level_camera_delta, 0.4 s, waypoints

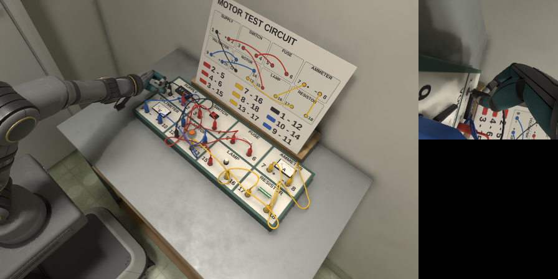R -108 679 635, 82 57 4, 4 -12 99, 1, tips 13 30 104, 13 49 105, 6 38 53. Base. Camera 744, 4 84 54, 100 -4 0

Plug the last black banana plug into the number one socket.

R501506500500500500499t505534481i507468480m500500501 B500500500
